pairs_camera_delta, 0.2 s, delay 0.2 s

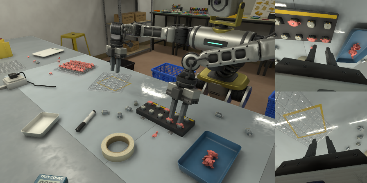R -121 -118 1003, -10 93 36, 73 31 -60, 31. L 141 95 687, -19 94 27, 63 33 -71, 31. Base. Camera 486, -2 -88 -48

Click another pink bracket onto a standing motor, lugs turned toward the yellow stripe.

R: position x=+0 y=+0 z=+0 | L: position x=+23 y=+38 z=-70 rotation rx=+9.7 ry=+22.9 rz=-2.3 | base forward=+0 left=+0 turn_left=+0.0
